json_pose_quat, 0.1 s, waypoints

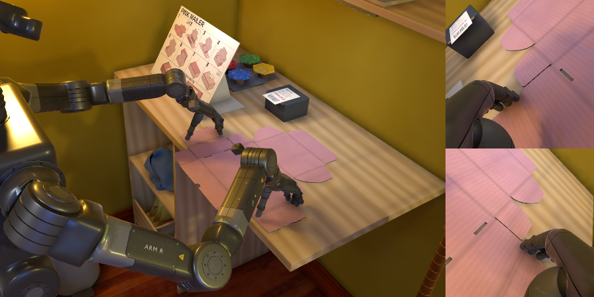R 612 -145 919, -6 -1 -100, 100 7 -6, 96, tips 15 -12 123, 21 106 124, 4 108 125, -13 107 122, -28 104 102. L 628 255 919, -6 1 -100, -99 14 6, 96, tips 15 12 123, 21 -106 124, 4 -108 125, -13 -107 122, -28 -104 102. Base. Camera -66 -849 1797, 47 67 -58, 83 -55 4
{"right": {"position": [0.612, -0.145, 0.919], "rotation": [0.018, -0.682, -0.731, 0.025], "gripper": 0.096, "thumb": [0.015, -0.012, 0.123], "index": [0.021, 0.106, 0.124], "middle": [0.004, 0.108, 0.125], "ring": [-0.013, 0.107, 0.122], "little": [-0.028, 0.104, 0.102]}, "left": {"position": [0.628, 0.255, 0.919], "rotation": [0.020, 0.656, -0.754, -0.023], "gripper": 0.096, "thumb": [0.015, 0.012, 0.123], "index": [0.021, -0.106, 0.124], "middle": [0.004, -0.108, 0.125], "ring": [-0.013, -0.107, 0.122], "little": [-0.028, -0.104, 0.102]}, "base": [0.000, 0.000, 0.000]}

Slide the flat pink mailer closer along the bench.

{"right": {"position": [0.573, -0.141, 0.917], "rotation": [0.020, -0.681, -0.732, 0.024], "middle": [0.005, 0.104, 0.126]}, "left": {"position": [0.590, 0.259, 0.917], "rotation": [0.024, 0.659, -0.751, -0.024], "middle": [0.004, -0.105, 0.125]}}
